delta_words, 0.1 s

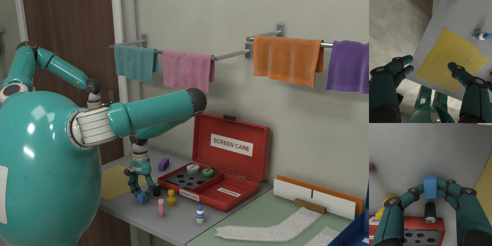R -190 809 1644, 0 100 1, -81 0 58, 21, tips 0 -20 145, 12 19 146, -12 18 147. L -407 692 1964, 1 100 1, 96 0 -26, 70, tips 0 44 146, 12 -43 147, -12 -43 147. Base. Camera 846, -1 31 95, 100 4 0

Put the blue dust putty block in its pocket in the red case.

R right 0 close 15t500510496i500493498m500491497 L right 0 close 1t500500500
